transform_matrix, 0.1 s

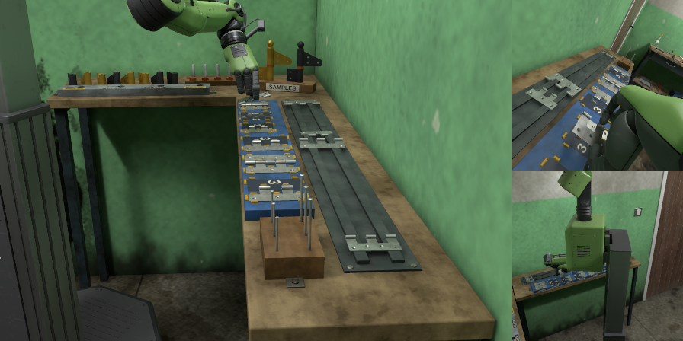R 272 -457 82, 7 -16 -98, -80 -60 5, 21, tips 16 22 107, 17 71 108, 7 44 65, -10 43 57. Base. Camera -861 -1035 406, 83 42 -37, 45 -89 0
matrix: 0.601 -0.796 0.066 0.272 -0.781 -0.603 -0.161 -0.457 0.168 0.045 -0.985 0.082; gripper: 0.021; thumb: 0.016 0.022 0.107; index: 0.017 0.071 0.108; middle: 0.007 0.044 0.065; ring: -0.010 0.043 0.057
base: 0.000 0.000 0.000

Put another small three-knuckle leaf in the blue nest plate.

matrix: 0.553 -0.833 0.000 0.271 -0.827 -0.549 -0.123 -0.445 0.102 0.068 -0.992 0.065; gripper: 0.006; thumb: 0.016 0.025 0.105; index: 0.018 0.066 0.107; middle: 0.007 0.044 0.066
